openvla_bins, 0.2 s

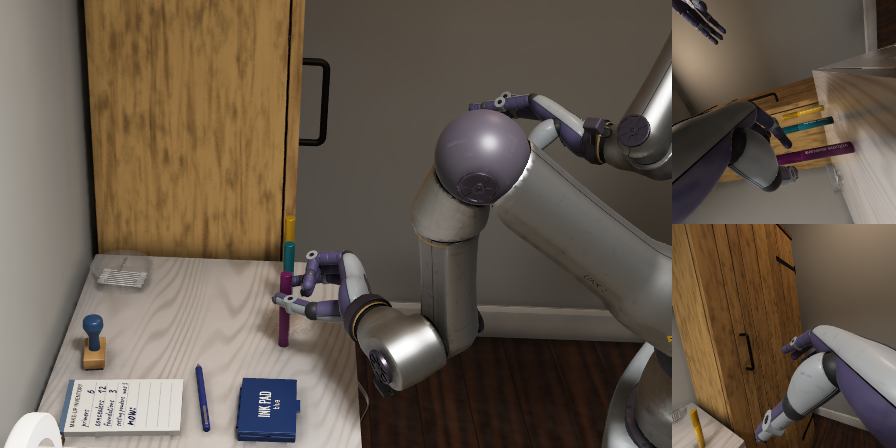R 232 -123 1548, -86 38 33, -14 -82 56, 106, tips 16 -12 136, 28 115 137, 5 116 138, -18 116 134. L -62 88 1413, -88 -2 47, -37 64 -68, 9, tips 16 -28 137, 24 -73 138, 6 -35 94, -11 -30 85. Camera 843, 6 -88 -47

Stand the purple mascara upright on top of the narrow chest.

128 128 128 128 128 128 255 128 128 128 128 128 128 128 128 128 128 128 128 129 127 128 128 128 128 22 128 128 128 128 127 128 128 128 129 128 128 129
